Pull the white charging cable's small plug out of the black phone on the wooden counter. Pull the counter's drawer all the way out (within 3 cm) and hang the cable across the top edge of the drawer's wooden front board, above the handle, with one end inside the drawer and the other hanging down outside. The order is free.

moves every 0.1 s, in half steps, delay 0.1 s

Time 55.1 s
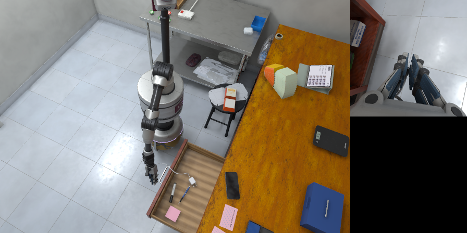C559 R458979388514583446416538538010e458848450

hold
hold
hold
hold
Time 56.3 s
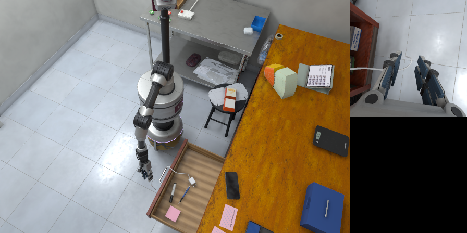C559 R442965396510587452422537551040e443826445

R433412532507516497500
R442422528505514498500
R455438522504510498500
R472462515502506499500
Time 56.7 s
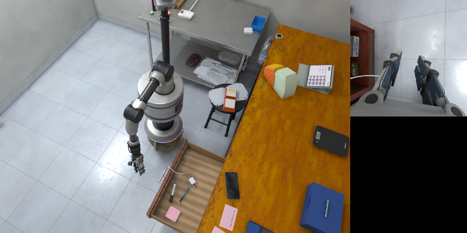C559 R430949402507589455429536560040e435812446

hold
R496496502500502500500
hold
R500500500
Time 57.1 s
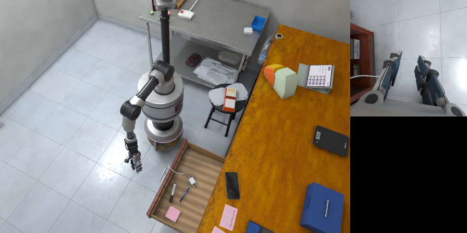C559 R427944404506589455431536563040e432806447

hold
hold
hold
R500502500
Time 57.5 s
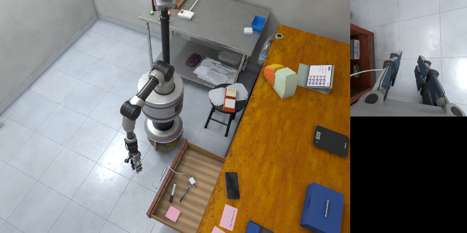C559 R427944404506589455431536563040e432806447

hold
hold
hold
hold
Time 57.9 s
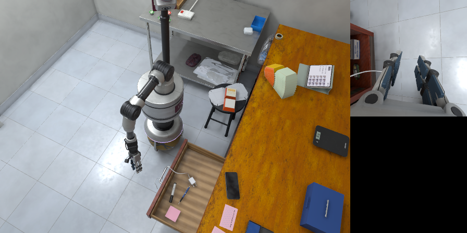C559 R427944404506589455431536563040e432807447

hold
hold
hold
hold
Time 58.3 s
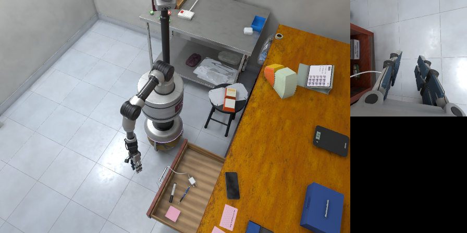C559 R427944404506589455431536563040e432807447

hold
hold
hold
hold
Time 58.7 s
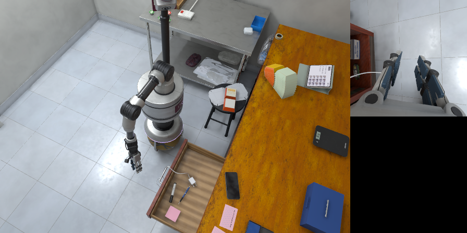C559 R427944404506589455431536563040e432807447

hold
hold
hold
hold
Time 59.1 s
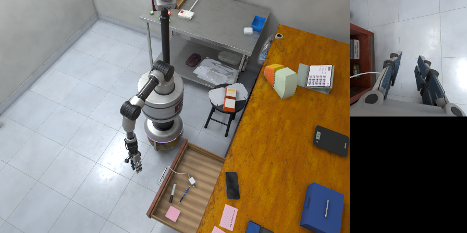C559 R427944404506589455431536563040e432807447

hold
hold
hold
hold
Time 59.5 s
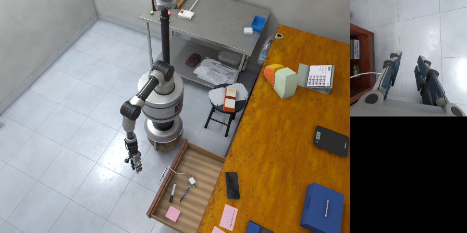C559 R427944404506589455431536563040e432807447

hold
hold
hold
hold
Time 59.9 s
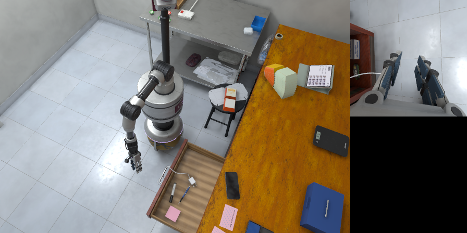C559 R427944404506589455431536563040e432807447

hold
hold
hold
hold
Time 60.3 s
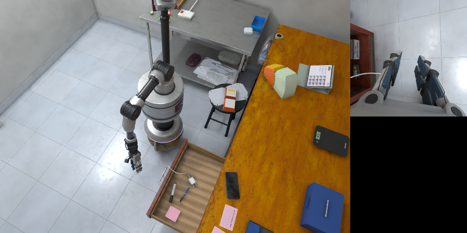C559 R427944404506589455431536563040e432807447

hold
hold
hold
hold
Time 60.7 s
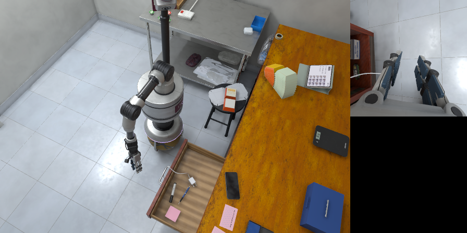C559 R427944404506589455431536563040e432807447

hold
hold
hold
hold
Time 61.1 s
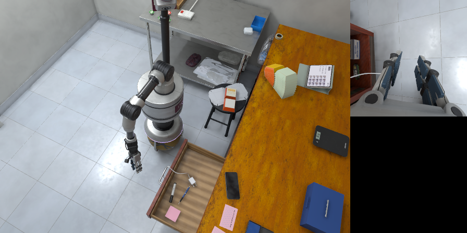C559 R427944404506589455431536563040e432807447

done
